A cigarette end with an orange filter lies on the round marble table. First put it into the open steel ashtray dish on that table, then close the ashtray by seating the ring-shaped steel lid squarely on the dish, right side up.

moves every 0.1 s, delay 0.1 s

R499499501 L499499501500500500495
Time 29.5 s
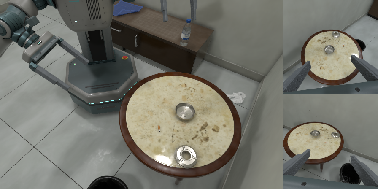C551 R444629375576560475469499405128e328642402 L543614444511575435406486468128e589607537

L499502496
L498508488500501499491
L496517476501502499500
L493528466501503498491
L491535457501504498500
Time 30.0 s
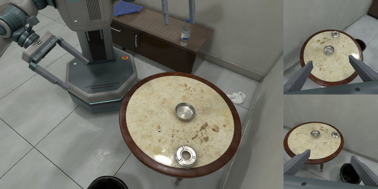C551 R444629375576561475469499405128e328642402 L543618439511575435406487469105e590608533

L489540453501504498490
L488542451501504498500
L488543450501504498491
L488544450501504497500
L487544450501505497490
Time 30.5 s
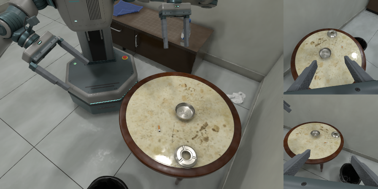C551 R444629375576561475469499405128e328641402 L539635419509577436404490474086e590620514

L487544451501505497500
L486544451501505498491
L486544452500504498500
L486545452500504498490
L486546452500504497500
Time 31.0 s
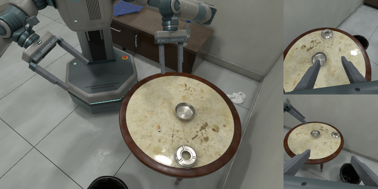C551 R444629375576561475469499405128e328641402 L534653399507578437402493480057e585634497

L486546452501504497490
L485546453501504497500
L485546453501504498490
L485546454501505498500
L485546454501505498492
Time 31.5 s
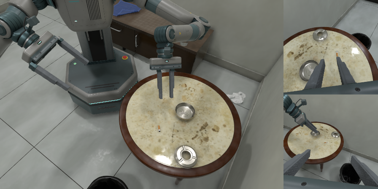C551 R444629375576561475469499405128e328641402 L529671381506579438401496486037e577647483

L485545455500504498500
L485543457500504498497
L488537464500503498500
L491527472500503498500
L494516483
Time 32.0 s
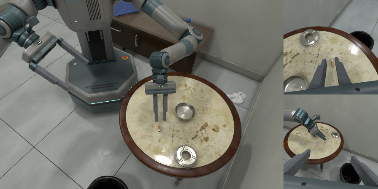C551 R444629375576561475469499405128e328641402 L523691362504580440400499492026e568656472

L497507491
L499502497
hold
hold
hold
hold
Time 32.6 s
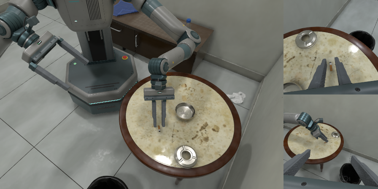C551 R444629375576561475469499405128e328641402 L522694359504579439400500493026e565658469

hold
L500498501
L500497501
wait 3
L500500501
L500505501
L501511501
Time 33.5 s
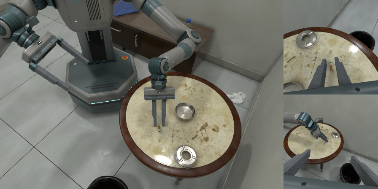C551 R444629375576561475469499405128e328641402 L523693359504579439400500493026e565658469

L502516501
L502519500
L501517500
L500513500
L499508501
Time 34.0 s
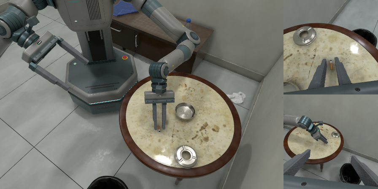C551 R444629375576561475469499405128e328641402 L523700359504580440400500493026e565660471

hold
hold
L500499500500500500481
hold
hold
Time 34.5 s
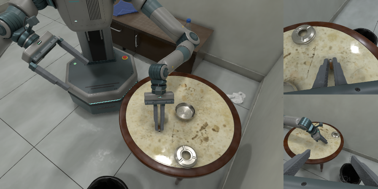C551 R444629375576561475469499405128e328641402 L523702359504579439400500493007e564661471

hold
L500498501
L500493501
L500486501
L500478500
L499474500e500493494
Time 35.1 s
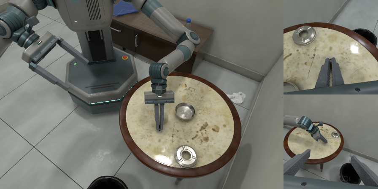C551 R444629375576561475469499405128e328641402 L523701359504580439400500493007e565661471

L499476500
L499480501
L500488501
hold
hold
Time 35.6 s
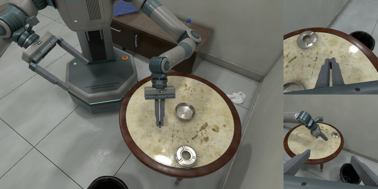C551 R444629375576561475469499405128e328641402 L523692359504580440400500493007e565658469

hold
L508498507500497500500
L517498514500495500500
L531497525501491500500
L542497534501488500500
L551496541501485500500
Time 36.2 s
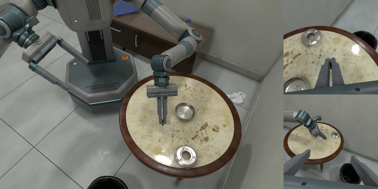C551 R444629375576561475469499405128e328641402 L528692362507580440401500489007e568657473

L555497544501483500500
L555499544501483500500
L551502542501484500500
L538512532501489500500
L524521520501493500500
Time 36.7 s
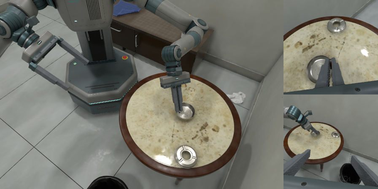C551 R444629375576561475469499405128e328641402 L549691380520580444406500467007e578652490

L511525509
L504523503500498500511
L500515501
L499507501
hold
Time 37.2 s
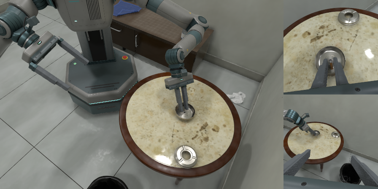C551 R444629375576561475469499405128e328641402 L555700385523581446408500461018e579653496

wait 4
L499499500
hold
hold
L499490500
L499481499500500499513
L498470490500501499500e497496485
L498466479499501499525
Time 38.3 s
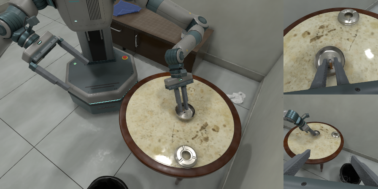C551 R444629375576561475469499405128e328641402 L555699384523581446408500461031e579653495

L496473462499502500500
L495483449498502500522
L494492440498502500500
L493497437498502499517
L494500436498502499500
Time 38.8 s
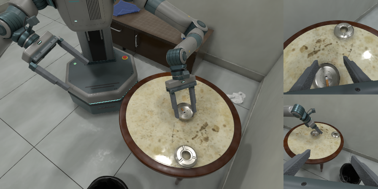C551 R444629375576561475469499405128e328641402 L554690369522580444407500463079e575653482

L494502436498502499514
L494505436497502499500
L494506437497502499510
L494508441497502499500
L495507446498502499504
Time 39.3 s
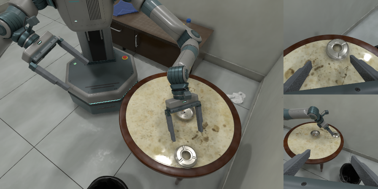C551 R444629375576561475469499405128e328641402 L552691343521579442406500466120e562654462

L496506457
L497504469498501499500
L499502483
L499501493
hold
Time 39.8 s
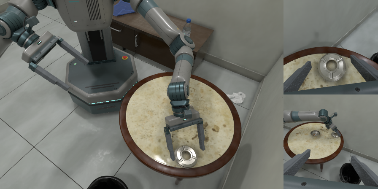C551 R444629375576561475469499405128e328641402 L550694326520577440405500468124e552652450

hold
hold
L500508501
L500516502
L500521502
L500519502
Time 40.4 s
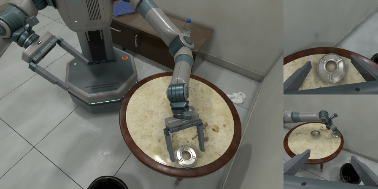C551 R444629375576561475469499405128e328641402 L550696325521577440405500468124e552653450

L500512501
hold
hold
L499499501500500500466
hold
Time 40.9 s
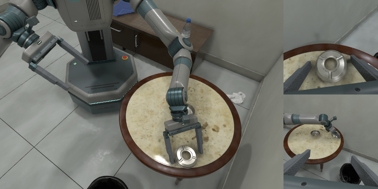C551 R444629375576561475469499405128e328641402 L551702326521577439405500468124e551656450

hold
hold
L500497500
L500490500
L500481500
L500475501
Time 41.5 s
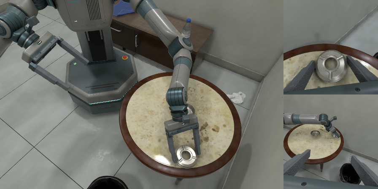C551 R444629375576561475469499405128e328641402 L550701326521577440405500468100e551655450

L500474501
L500482501
L500490501
hold
hold
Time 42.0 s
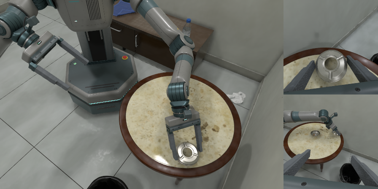C551 R444629375576561475469499405128e328641402 L550693326521577440405500468100e552652450

hold
L501497509501499500500
L502495519502499500500
L505492534504498501500e516504518
L506491545505497502500
L508490555506497503500
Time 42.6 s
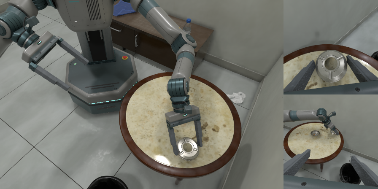C551 R444629375576561475469499405128e328641402 L551692332521578442406500466100e555652452

L509490560507496503500
L510493564508496503500
L509495564508496503500
L509498565508496503500
L509501565508496503500
